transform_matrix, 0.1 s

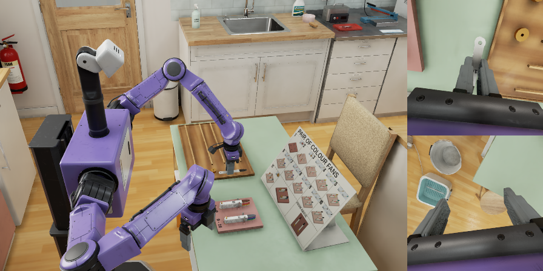R 383 -317 1052, 0 0 -100, 68 74 0, 94. L 528 192 878, 0 0 -100, -15 99 0, 13. Base. Camera 372 -1056 1910, 3 83 -56, 100 -3 1
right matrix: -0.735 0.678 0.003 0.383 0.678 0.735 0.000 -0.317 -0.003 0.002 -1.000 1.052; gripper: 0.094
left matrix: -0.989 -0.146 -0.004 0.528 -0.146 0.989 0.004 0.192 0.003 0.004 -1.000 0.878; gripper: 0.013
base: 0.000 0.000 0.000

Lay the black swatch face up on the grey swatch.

right matrix: -0.735 0.678 0.003 0.383 0.678 0.735 0.000 -0.317 -0.002 0.003 -1.000 1.052
left matrix: -0.989 -0.145 -0.002 0.528 -0.145 0.989 -0.001 0.128 0.002 -0.001 -1.000 0.878; gripper: 0.000
